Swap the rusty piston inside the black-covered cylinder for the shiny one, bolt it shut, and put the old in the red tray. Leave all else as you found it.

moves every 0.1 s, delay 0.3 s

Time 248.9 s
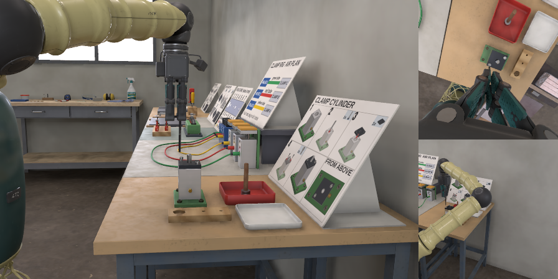C509 R479519487500600500518500402004e426482381

hold
R502500500500493500500e505506501
R504501500500484500500
R504503499500477501500
R502503499500473500500
R501503499500477500500e506512498
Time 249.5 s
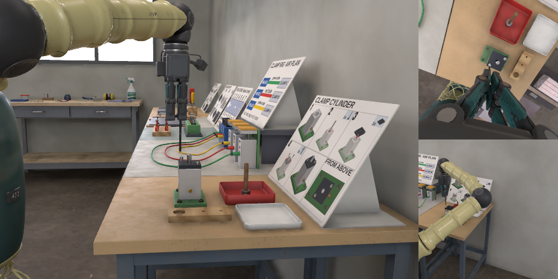C509 R480519487500600500534500406004e428484381

R500504499500484500500
R500504499500492500500
R500503500
R500504501
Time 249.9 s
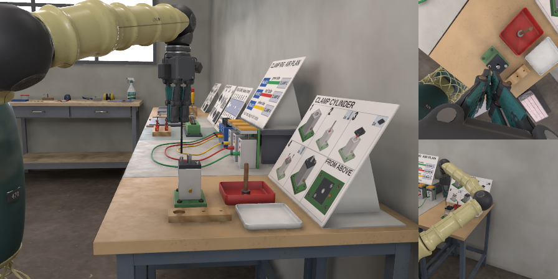C509 R481521487500600500559500419004e430488380

R500505501
R500504500
R499503500
R500503500
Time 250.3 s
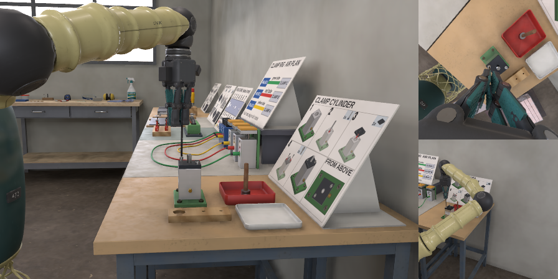C509 R481522487500600500561500420004e430489380

hold
hold
R500501501500511500500
R499501502500523500500e497493502
R498501504499535500500
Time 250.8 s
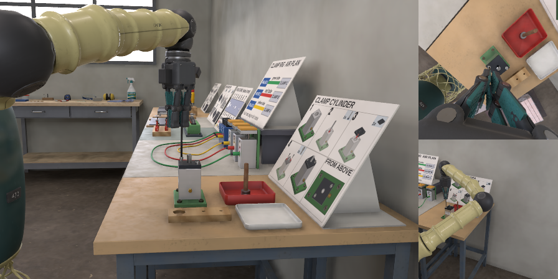C509 R481523486500600500561500420004e430490380

R499501505499545500500e492483505
R499501505500551500500e491481506
R500501505500553499500e489479506
R501501505500554499500e489478508
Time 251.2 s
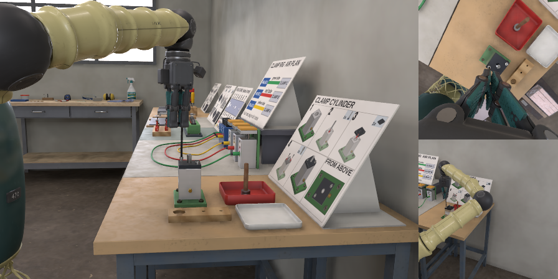C509 R480523487500600500525500403004e428484381

R502501505499555500500e489477510
R503501505500556500500e488477511
R504501504500556500500e487477511
R504501502500555499500e486477512
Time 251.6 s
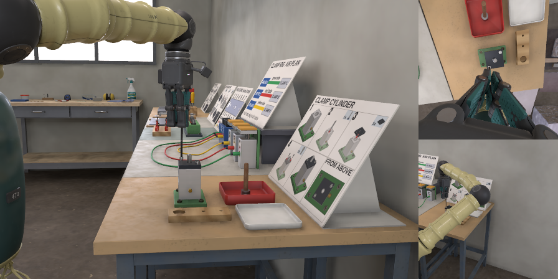C509 R481523490500600500447500415004e423474385

R505501501499555499500e486477512
R505501500499556500500e485476514
R505501499499557500500e484475515
R504501498499558499500e482475516
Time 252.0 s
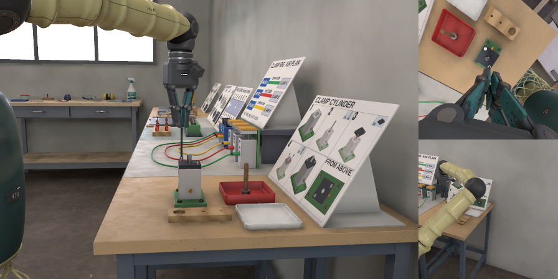C509 R483523491500600500400500493004e417465390

R504501497499559500500e481474518
R503501496499559500500e480474520
R503501495499558500500e479474522
R501501495499558500500e478474524
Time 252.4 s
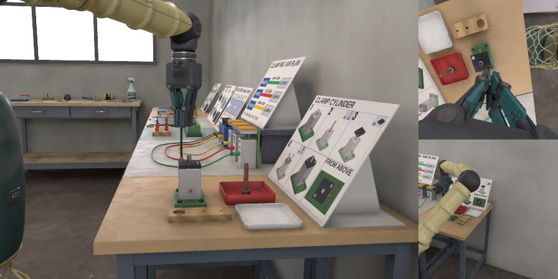C509 R485523490500600501430499571004e410454396

R500501495499558500500e477475526
R499501495499558500500e476475528
R497501495499558500500e475476531
R496501496499558500500e474477535
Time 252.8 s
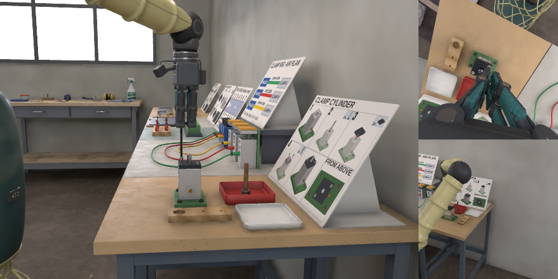C509 R485523488500600501499499600004e400443406

R496501496499558500500e473478538
R495501498499559500500e473479542
R494501499499558500500e473481546
R494501500499558500500e473484550
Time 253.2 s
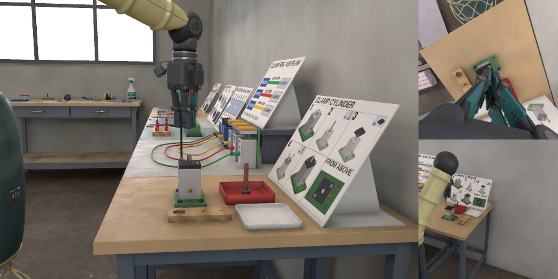C509 R484524486500600501583500555004e389433420

R494501501498558500500e474488554
R495501502498555500500e477492554
R496501502498550500500e481495551
R497500502499541501500
